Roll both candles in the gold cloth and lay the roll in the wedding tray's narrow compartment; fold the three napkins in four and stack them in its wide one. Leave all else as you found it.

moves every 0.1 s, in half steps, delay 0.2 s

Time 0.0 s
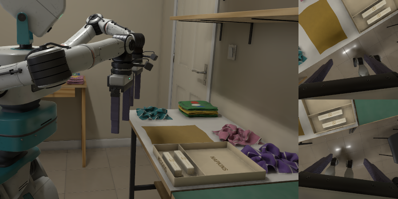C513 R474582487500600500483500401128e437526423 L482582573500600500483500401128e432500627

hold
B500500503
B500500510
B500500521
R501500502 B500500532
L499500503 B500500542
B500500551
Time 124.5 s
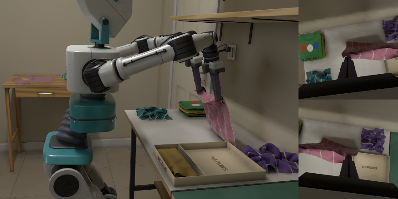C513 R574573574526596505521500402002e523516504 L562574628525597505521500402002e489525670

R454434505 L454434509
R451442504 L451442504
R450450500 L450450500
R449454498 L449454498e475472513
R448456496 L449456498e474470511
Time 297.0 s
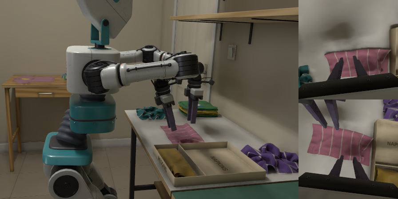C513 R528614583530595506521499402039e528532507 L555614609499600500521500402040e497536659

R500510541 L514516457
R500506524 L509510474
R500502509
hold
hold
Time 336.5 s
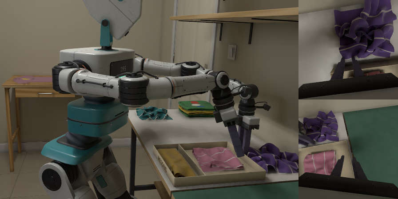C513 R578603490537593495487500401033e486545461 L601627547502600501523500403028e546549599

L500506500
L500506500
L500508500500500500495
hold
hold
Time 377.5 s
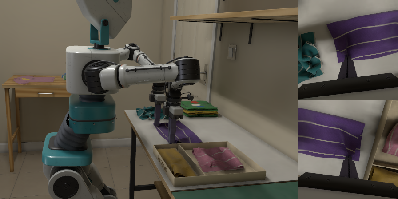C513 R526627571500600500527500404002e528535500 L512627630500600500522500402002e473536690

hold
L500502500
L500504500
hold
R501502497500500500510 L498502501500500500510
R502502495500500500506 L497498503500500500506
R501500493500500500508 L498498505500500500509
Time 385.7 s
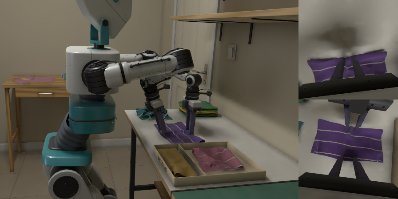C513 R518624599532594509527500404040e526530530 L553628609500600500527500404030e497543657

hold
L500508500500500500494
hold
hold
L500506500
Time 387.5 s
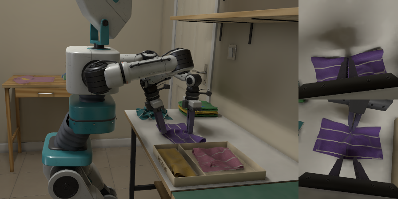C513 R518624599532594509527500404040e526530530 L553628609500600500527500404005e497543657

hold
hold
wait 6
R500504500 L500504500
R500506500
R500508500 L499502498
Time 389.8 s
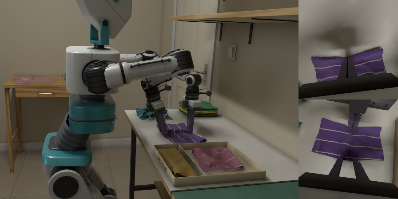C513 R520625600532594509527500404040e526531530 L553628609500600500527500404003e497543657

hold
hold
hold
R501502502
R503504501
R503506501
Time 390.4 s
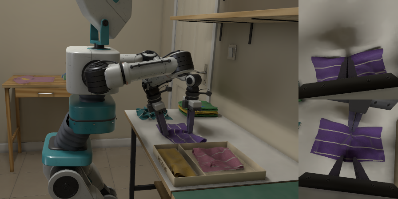C513 R521627600532595509527500404040e526532531 L553628609500600500527500404003e497543657

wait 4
R502506499500500500495
hold
R500504500500500500495
hold
R500504500501500502494
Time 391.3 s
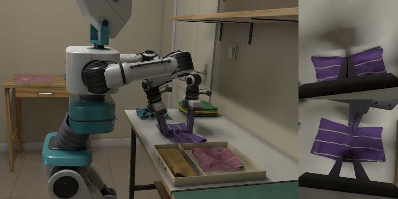C513 R521627600532594509527500404035e526533531 L552628609500600500527500404003e497543657

hold
hold
R500506500
hold
R500506500500500500500
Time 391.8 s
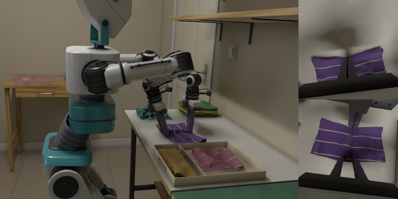C513 R521627600531595509527500404030e527533531 L552628609500600500527500404003e497543657

R500504500500500500495
hold
R499506498500500500495
hold
R499506498500500500495
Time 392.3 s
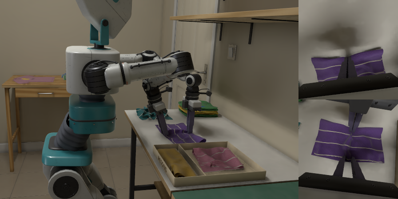C513 R521627600532594509527500404025e526533531 L552628609500600500527500404003e497543657

hold
R500506500501500502495
hold
R500506500498500501495
hold
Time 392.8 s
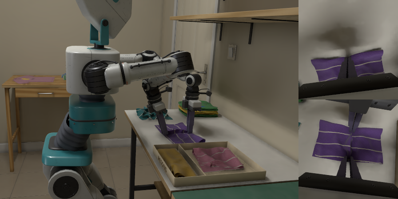C513 R521627600532594509527501404012e527533530 L552628609500600500527500404003e497543657

R500506500500500500495
R499506498501500502495
R499504498501500502495
hold
R500506500
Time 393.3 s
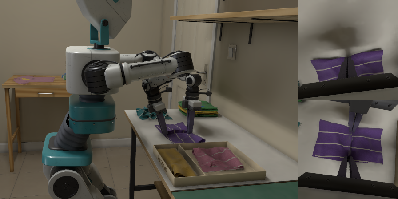C513 R521627600531594509527500404009e527533530 L552628609500600500527500404003e497543657

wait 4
R500500500
hold
hold
R499500498
hold
hold
hold
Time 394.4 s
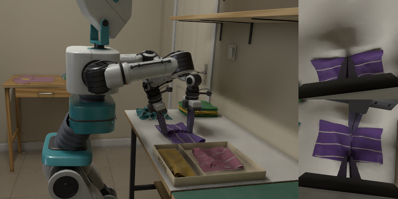C513 R521627600531595509527500404009e527533530 L552628609500600500527500404003e497543657

hold
hold
hold
R500498500500500500510
R500496500
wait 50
R500502500
hold
R500502500
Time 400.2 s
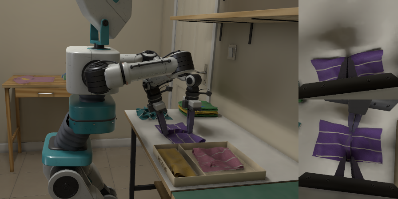C513 R521627600531595509527500404019e527532530 L552628609500600500527500404003e497543657

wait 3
R501502502
R501504502
hold
R502504499
hold
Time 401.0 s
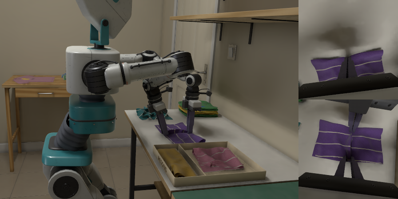C513 R521627600531595509527500404019e527533530 L552628609500600500527500404003e497543657

R500504500
R500504500500500500495
hold
R500504500500500500495
hold
R500502500
hold
R500504500500500500495
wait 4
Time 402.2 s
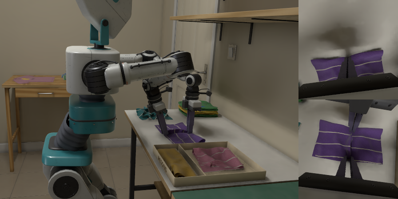C513 R521627600532594509527500404015e527533531 L552628609500600500527500404003e497543657

hold
R500502500500502500496
hold
R500504500
hold
R500504500499500503490
hold
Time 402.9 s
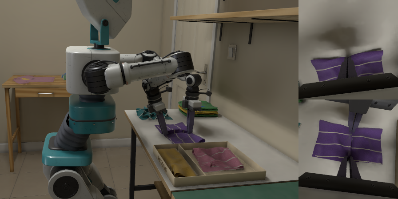C513 R521627600532594509526500404011e526533531 L552628609500600500527500404003e497543657

R501504497500500500500
hold
hold
R500504500
hold
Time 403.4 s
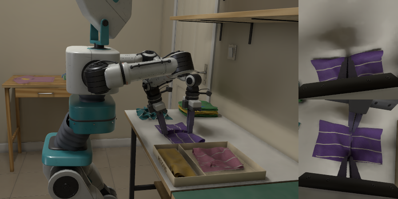C513 R521627600532594509527500404009e527533531 L552628609500600500527500404003e497543657

hold
R500500500500500500509
R500498500500500500510
R502498499500500500508
R499496498499500503500
R495498498499500507500
R488500498498500510500
R483502496497500512500
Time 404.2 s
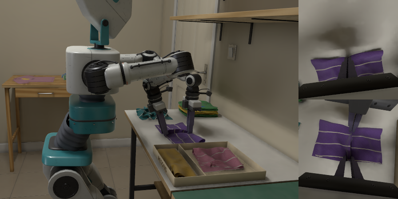C513 R521626600530595509527500404019e527532530 L552628609500600500527500404003e497543657

R485502496495500513500
R492502497498500510500
R497502499
R500502500500500500500
hold
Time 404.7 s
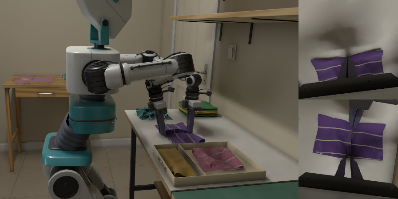C513 R518627599521598506527500404017e527534529 L552628609500600500527500404003e497543657

hold
R497500499500500500495
R495500498500500500492
R496500500
hold
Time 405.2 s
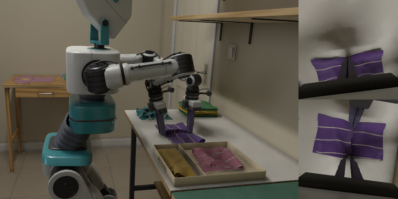C513 R518627599521598506527500404017e527534529 L552628609500600500527500404003e497543657

hold
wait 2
R500500500499500498500
R504500500501500497503
R508500503501500497503
R510498502500500496503
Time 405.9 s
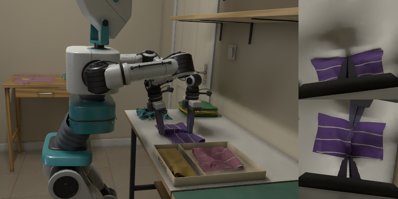C513 R517627599522597506527500404008e527534530 L552628609500600500527500404003e497543657

R510498502502500495497
R510500502502500495496
R510500502
R506498504501500497500
hold
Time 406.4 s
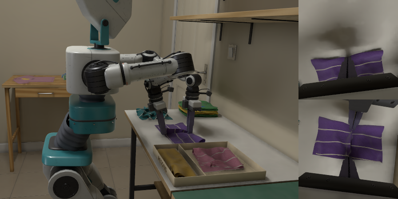C513 R520627600526596507527500404003e527533530 L552628609500600500527500404003e497543657

R500500500
hold
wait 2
R500502500
R500504500500500500495
hold
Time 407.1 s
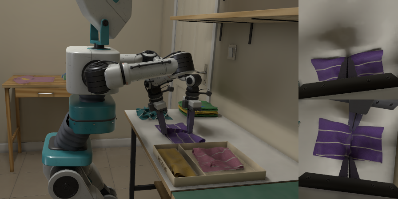C513 R520627600527596508527500404004e527533530 L552628609500600500527500404003e497543657

hold
hold
hold
hold
hold
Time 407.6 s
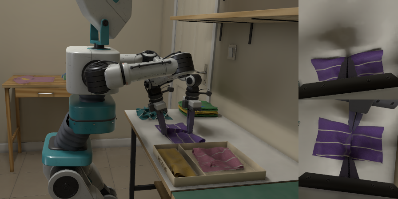C513 R520627600527596508527500404002e527533530 L552628609500600500527500404003e497543657

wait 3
R500490500 L500490500
R500478500 L500480500
R500472500498500501500 L500474500
R500474500 L498474501
R502476499 L500474500501502502500
R500476500 L500476500
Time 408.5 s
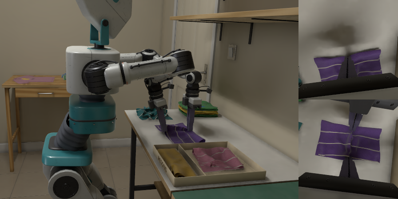C513 R520622600526596507527499404002e526530529 L552623609500600500527500404003e497540658

R500484500 L500484500
hold
hold
hold
hold
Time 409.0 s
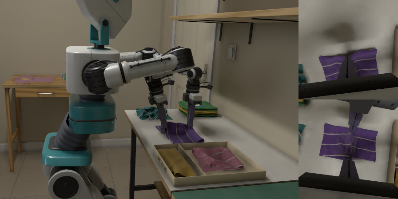C513 R520619600526596507527499404002e526529528 L552620609499600500526500403003e497539658

hold
R500478500501500497500 L500478500501500497500
R500454500502500495500 L499454498500498496500
R498444501502500495500 L500442500499498494500
R498446501500500496500 L498444501502500495500e490462507
R500446500500500496500 L500446500502500495500
